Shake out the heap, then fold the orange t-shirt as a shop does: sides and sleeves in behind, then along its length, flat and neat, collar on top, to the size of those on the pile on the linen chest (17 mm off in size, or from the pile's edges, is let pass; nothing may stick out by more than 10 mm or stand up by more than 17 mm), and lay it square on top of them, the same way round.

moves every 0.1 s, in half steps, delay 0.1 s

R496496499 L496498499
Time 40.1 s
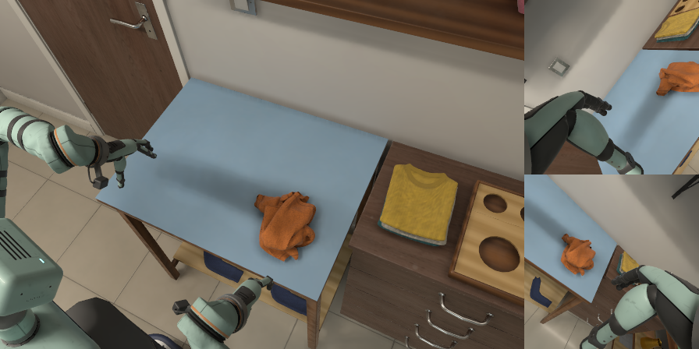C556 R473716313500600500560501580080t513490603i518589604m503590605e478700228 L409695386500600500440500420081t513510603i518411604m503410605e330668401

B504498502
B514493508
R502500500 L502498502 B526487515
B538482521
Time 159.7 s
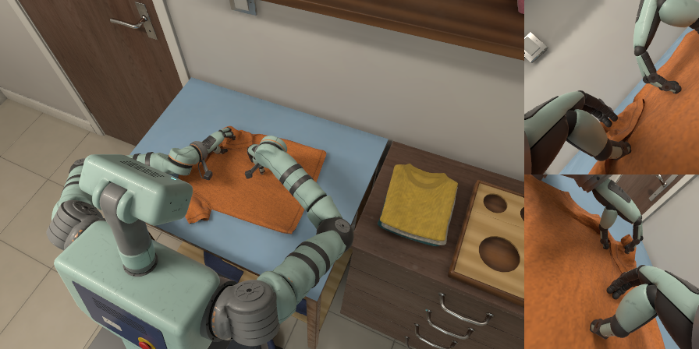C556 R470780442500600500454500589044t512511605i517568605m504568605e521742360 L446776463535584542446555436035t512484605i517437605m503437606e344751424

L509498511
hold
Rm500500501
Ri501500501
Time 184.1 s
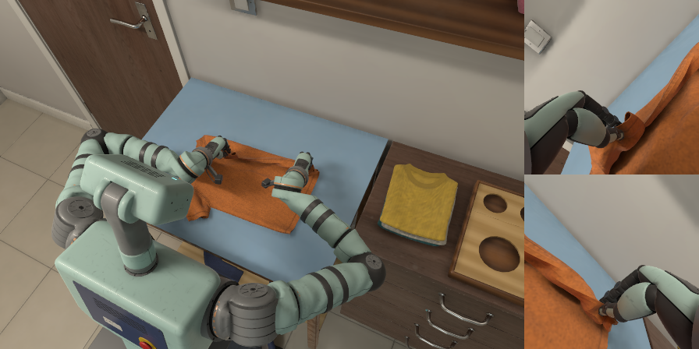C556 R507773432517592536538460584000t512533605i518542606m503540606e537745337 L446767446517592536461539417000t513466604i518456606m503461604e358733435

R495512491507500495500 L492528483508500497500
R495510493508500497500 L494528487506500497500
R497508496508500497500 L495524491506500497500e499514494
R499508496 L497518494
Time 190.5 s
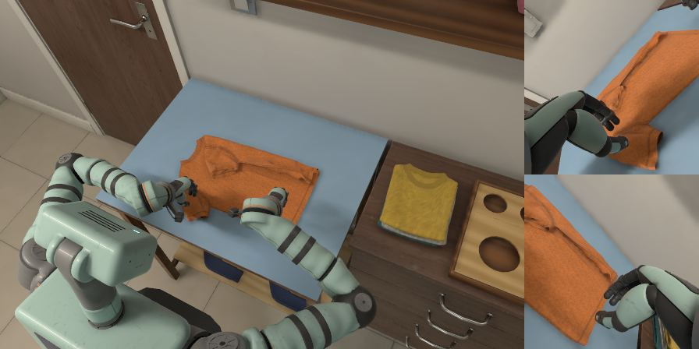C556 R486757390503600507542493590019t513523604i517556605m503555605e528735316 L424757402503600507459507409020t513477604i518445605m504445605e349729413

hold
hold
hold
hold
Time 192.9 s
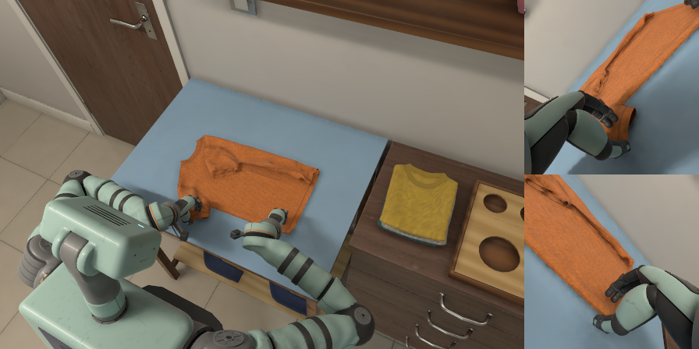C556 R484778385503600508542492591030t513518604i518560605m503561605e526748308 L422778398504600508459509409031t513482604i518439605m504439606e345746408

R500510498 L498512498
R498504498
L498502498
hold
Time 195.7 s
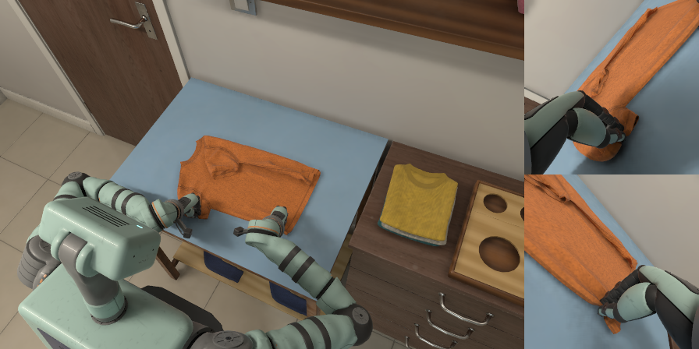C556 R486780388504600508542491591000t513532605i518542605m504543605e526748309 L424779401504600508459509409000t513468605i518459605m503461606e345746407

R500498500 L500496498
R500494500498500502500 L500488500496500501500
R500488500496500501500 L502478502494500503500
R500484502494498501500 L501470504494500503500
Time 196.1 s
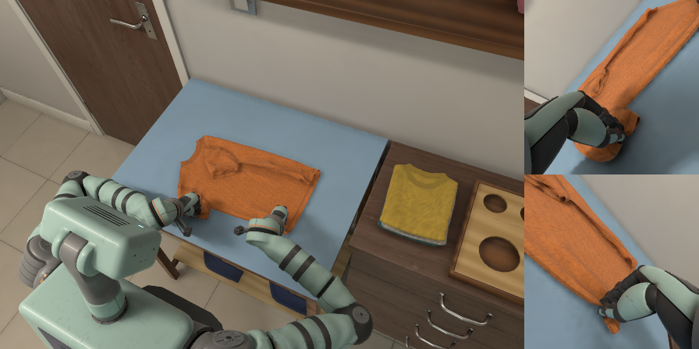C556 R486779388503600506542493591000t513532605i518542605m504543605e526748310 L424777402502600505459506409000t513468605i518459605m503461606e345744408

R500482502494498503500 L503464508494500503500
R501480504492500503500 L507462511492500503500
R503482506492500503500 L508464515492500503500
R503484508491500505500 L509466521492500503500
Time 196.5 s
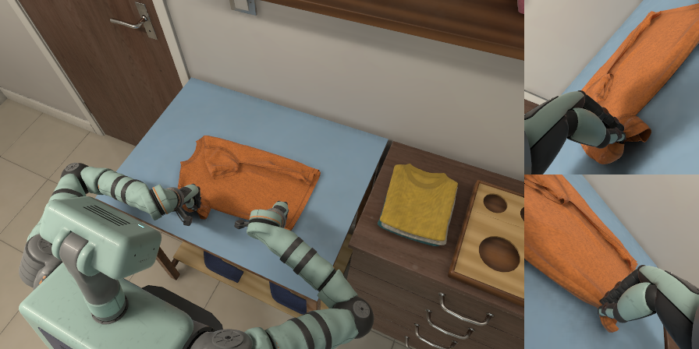C556 R487776389501600501541499591000t513532605i518542605m504543605e526745312 L425771404500600500458500409000t513468605i518459605m503461606e346739410

R505484511491500505500 L511468526494500503500
R505484511494500503500m500487492 L513470526494500503500
R505486511494500503500 L513472526494500503500
R505486511494500503500t505538477 L512476528494500503500
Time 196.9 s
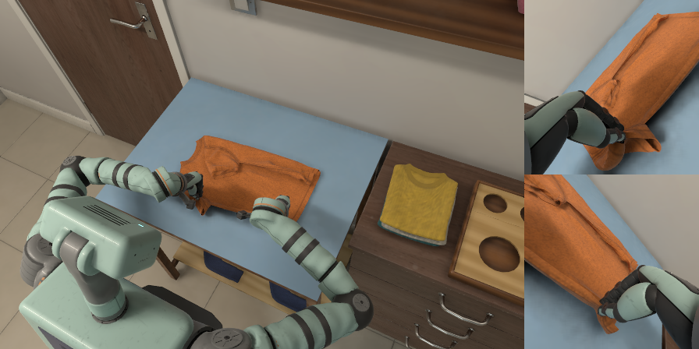C556 R488773392497600494541507591000t513532605i518542605m504542605e526741316 L428764410497600494459493409000t513468605i518459605m503461606e349733413

R504488513494500503500 L514478530494500503500
R506488513494500503500 L514480530494500503500
R506490513494500503500 L514482532494500503500
R506492513494500503500 L516484532494500503500
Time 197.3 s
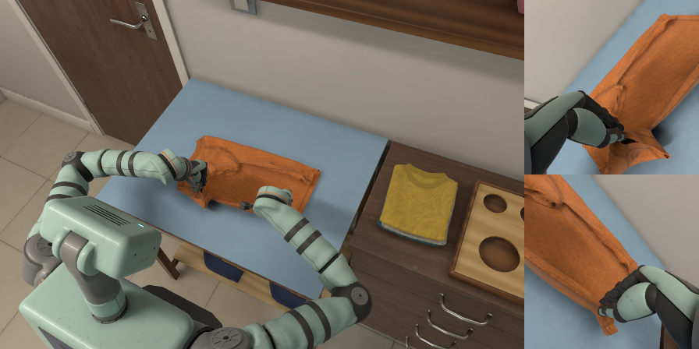C556 R489771395495599489541512591000t513532605i518542605m503542605e526739318 L431760417495599489459488410000t513468605i518459605m503461606e351730414

R506492513494500503500 L516488532494500501500
R506492513494500503500 L514492534494500501500e520510499
R504494513494500501500 L514492530496500503500
R505496511496500501500 L512494528496500503500
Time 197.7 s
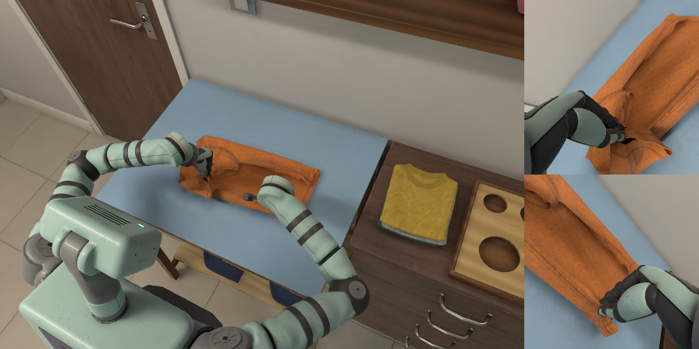C556 R490770398493598484540518590000t513532605i518542605m503542605e525737321 L434759424493598483459482411000t513468605i518459605m503461606e355730414

R505496509496500501500 L509496521
R503496506 L506496515498500500500
R500496502498500500500 L503496506
hold
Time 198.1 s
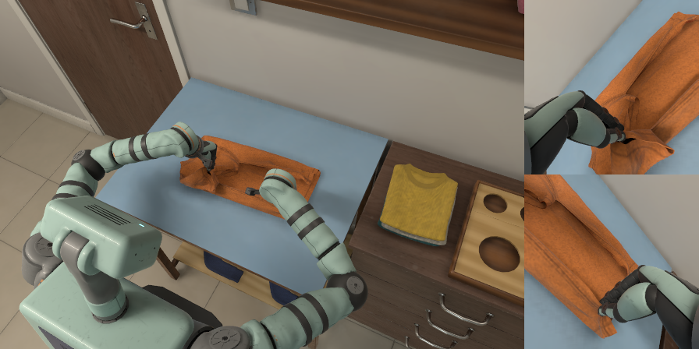C556 R491770400492598481540521589000t513532605i518542605m503542605e523736324 L436758429491598481459479411000t513468605i518459605m503461606e358730414

hold
hold
hold
hold
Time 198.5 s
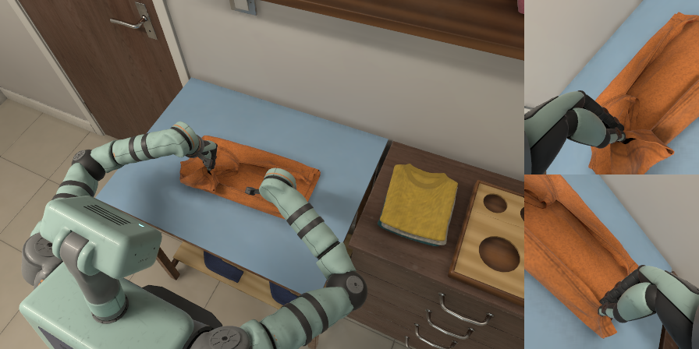C556 R491770400492598481540521589000t513532605i518542605m503542605e523736324 L436758429491598481459479411000t513468605i518459605m503461606e358730414

hold
hold
hold
hold
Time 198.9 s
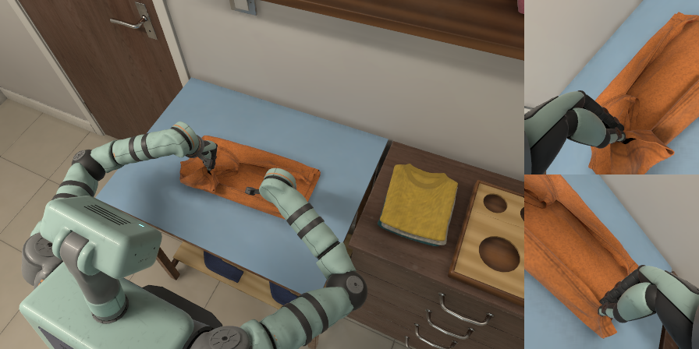C556 R491770400492598481540521589000t513532605i518542605m503542605e523736324 L436758429491598481459479411000t513468605i518459605m503461606e358730414

hold
hold
hold
hold
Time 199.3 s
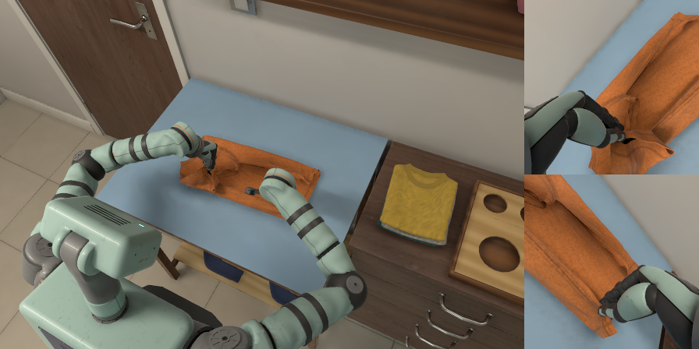C556 R491770400492598481540521589000t513532605i518542605m503542605e523736324 L436758429491598481459479411000t513468605i518459605m503461606e358730414

hold
hold
hold
hold
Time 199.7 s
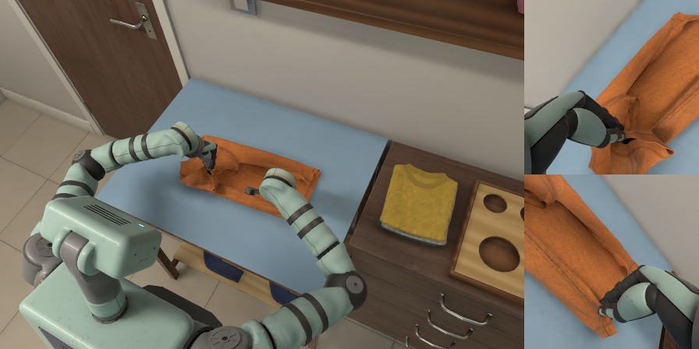C556 R491770400492598481540521589000t513532605i518542605m503542605e523736324 L436758429491598481459479411000t513468605i518459605m503461606e358730414

hold
hold
hold
hold
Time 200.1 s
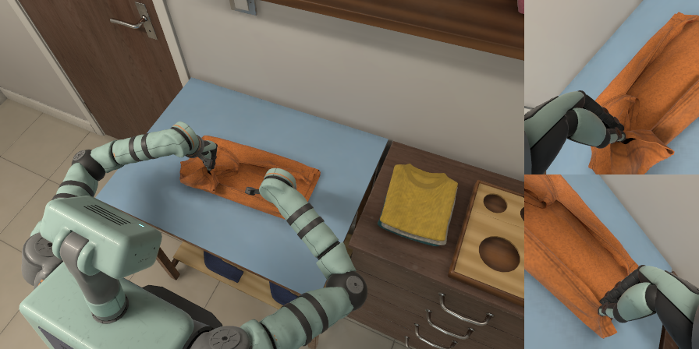C556 R491770400492598481540521589000t513532605i518541605m503542605e523736324 L436758429491598481459479411000t513468605i518459605m503462606e358730414

hold
hold
hold
hold
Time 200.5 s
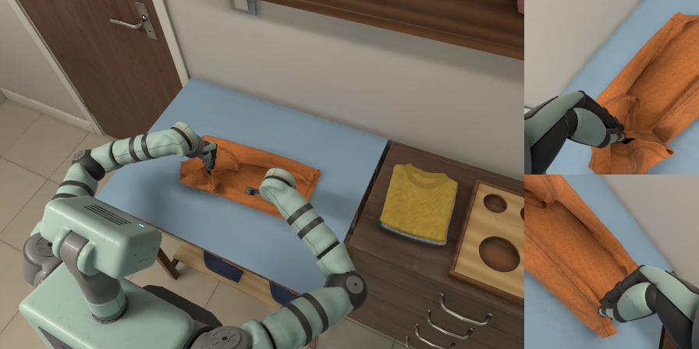C556 R491770400492598481540521589000t513532605i518541605m503542605e523736324 L436758429491598481459479411000t513468605i518459605m503462606e358730414

hold
hold
hold
hold
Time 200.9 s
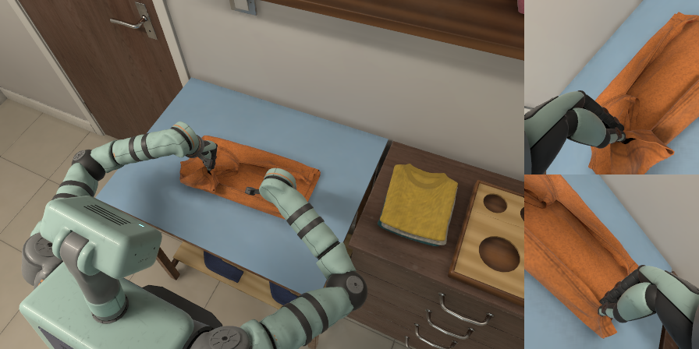C556 R491770400492598481540521589000t513532605i518541605m503542605e523736324 L436758429491598481459479411000t513468605i518459605m503462606e358730414

hold
hold
hold
hold
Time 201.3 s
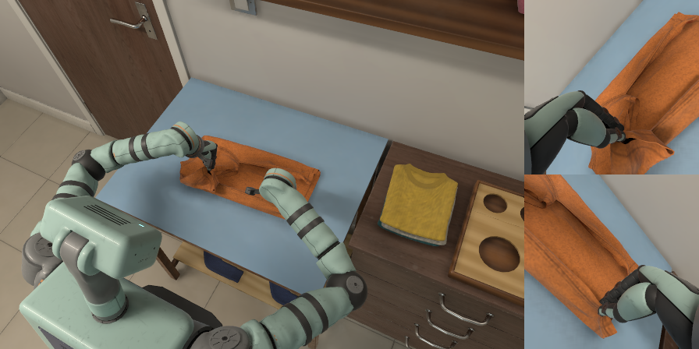C556 R491770400492598481540521589000t513532605i518541605m503542605e523736324 L436758429491598481459479411000t513468605i518459605m503462606e358730414

hold
hold
hold
hold
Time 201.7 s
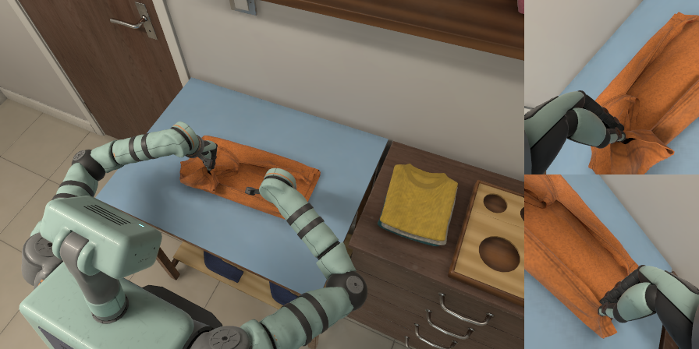C556 R491770400492598481540521589000t513532605i518541605m503542605e523736324 L436758429491598481459479411000t513468605i518459605m503462606e358730414

hold
hold
hold
hold
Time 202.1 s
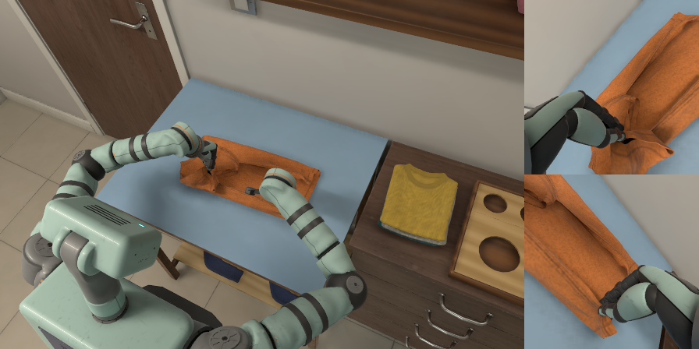C556 R491770400492598481540521589000t513532605i518541605m503542605e523736324 L436758429491598481459479411000t513468605i518459605m503462606e358730414

hold
R502498502498500502500 L501496506498500502500
R503498506 L506498515496500503500
R505496509496502503500 L511500524496500503500
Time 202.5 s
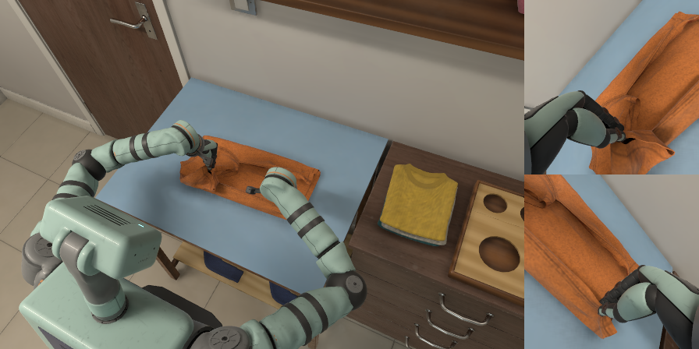C556 R492770400491598480540522589000t513532605i518541605m503542605e523736324 L437758430491597480459477411000t513468605i518459605m503462606e358730414

R505496511494502503500 L512500530496500503500
R506498513494500503500 L514500532494500503500
R506498513494500503500 L514504532494500503500
R504502513493500505500 L514510530494500503500
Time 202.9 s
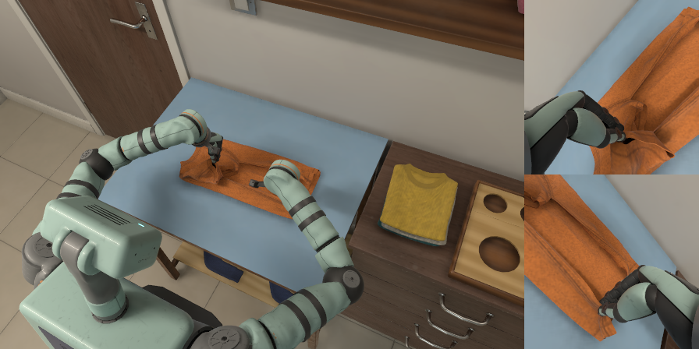C556 R493770403488596475540527587000t513532605i518541605m503542605e522735327 L440759437488596474460472413000t513468605i518459605m503462606e364729414

R507506511494500503500 L514514530494500501500
R507506511492500503500 L514518530494500503500
R505506511492500503500 L513522526494500503500
R505508511492500503500 L509526521494498503500
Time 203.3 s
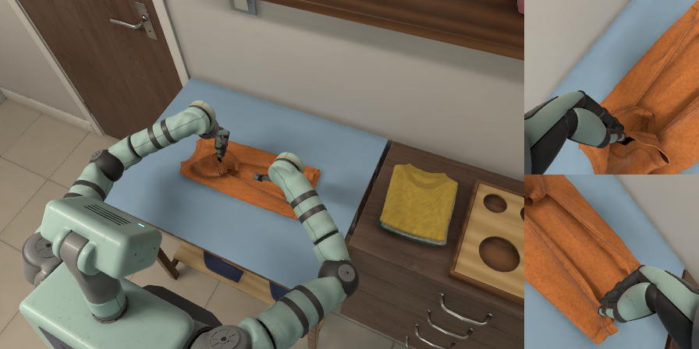C556 R495772406485594469539535585000t513532605i518541605m503542605e519735331 L444764445485594468461465415000t513468605i518459605m503462606e372730413

R503512508491500505500 L508528519492498503500
R501512504491500505500 L506530515492500503500
R500510502494500503500 L503530508494500503500
R500508502494500501500 L501524504496500503500
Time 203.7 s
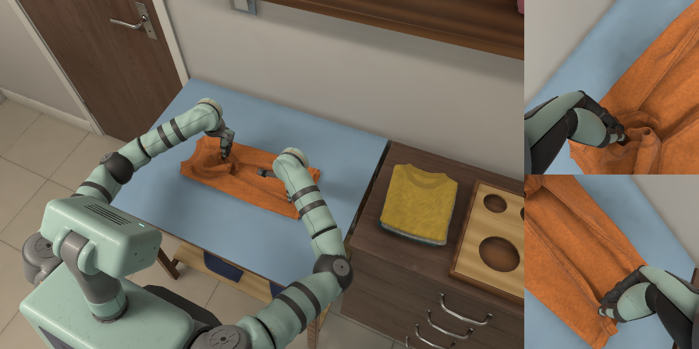C556 R495775408482591462538542583000t513532605i518541605m503542605e516735334 L445771448483591462463458417000t513468605i518459605m503462606e378731411

R500506500496500501500 L500516500496500503500
L498508498
R498498498
hold
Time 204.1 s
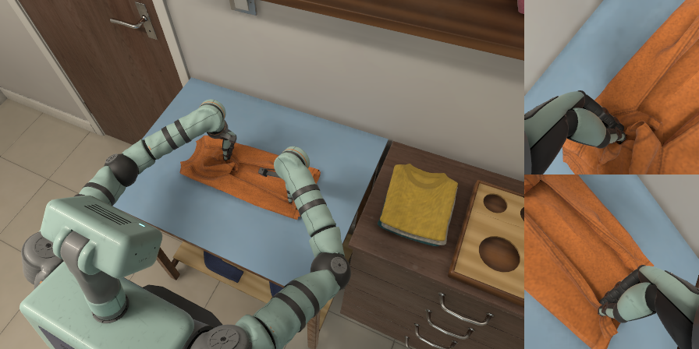C556 R495776408482590461537544582000t513532605i518541605m503542605e515735335 L445774449481590460463456418000t513468605i518458605m503462606e380732410

hold
L498496498
hold
hold
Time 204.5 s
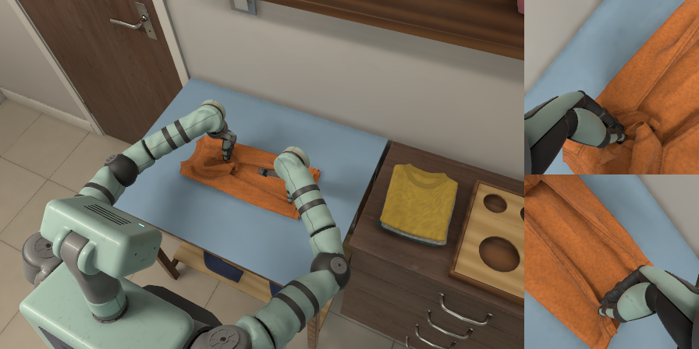C556 R495776408482590461537543582000t513532605i518541605m503542605e515735335 L445774449481590460463456418000t513468605i518459605m503462606e380732410

hold
hold
hold
hold
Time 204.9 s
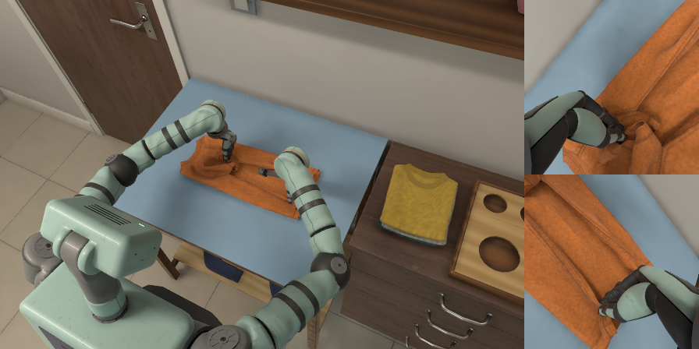C556 R495776408482590461537543582000t513532605i518541605m503542605e515735335 L445774449481590460463456418000t514468605i518459605m503462606e380732410

hold
hold
hold
hold
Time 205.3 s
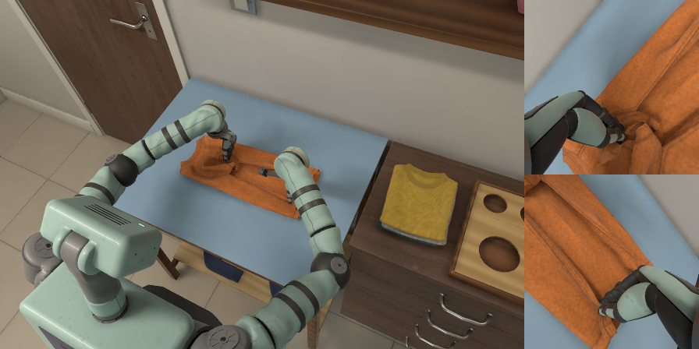C556 R495776408482590461537543582000t513532605i518541605m503542605e515735335 L445774449481590460463456418000t514468605i518459605m503462606e380732410

hold
hold
hold
hold
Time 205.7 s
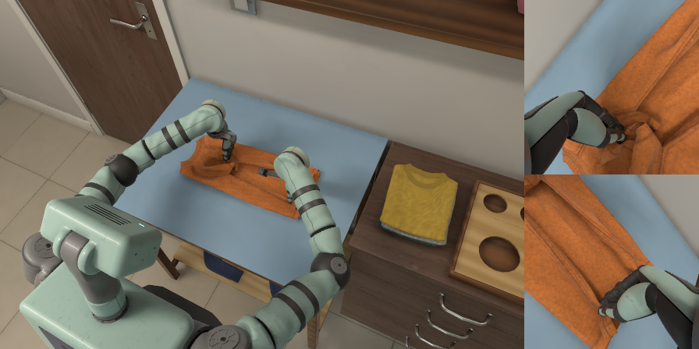C556 R495776408482590461537543582000t513532605i518541605m503542605e515735335 L445774449481590460463456418000t514468605i518459605m503462606e380732410

hold
hold
hold
hold
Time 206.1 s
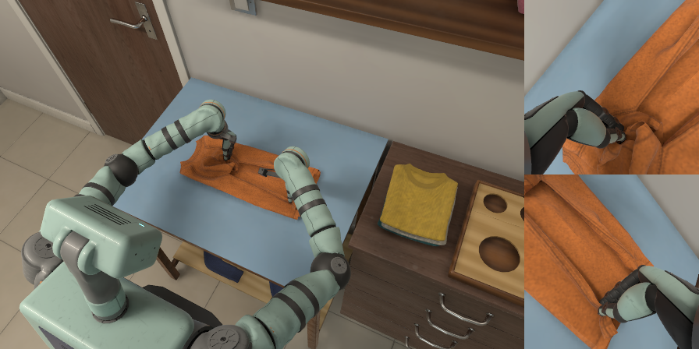C556 R495776408482590461537543582000t513532605i518541605m503542605e515735335 L445774449481590460463456418000t514468605i518459605m503462606e380732410

hold
hold
hold
hold
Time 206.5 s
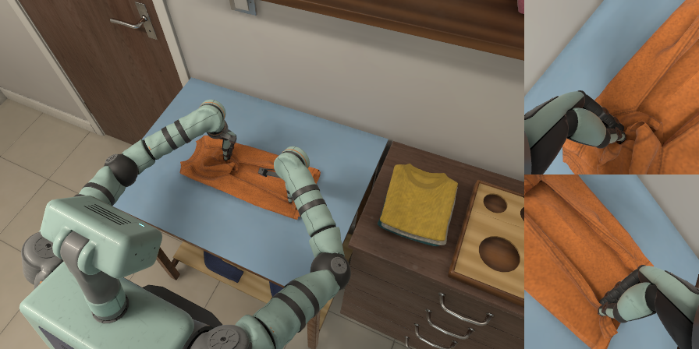C556 R495776408482590461537543582000t513532605i518541605m503542605e515735335 L445774449481590460463456418000t514468605i518459605m503462606e380732410

hold
hold
hold
hold
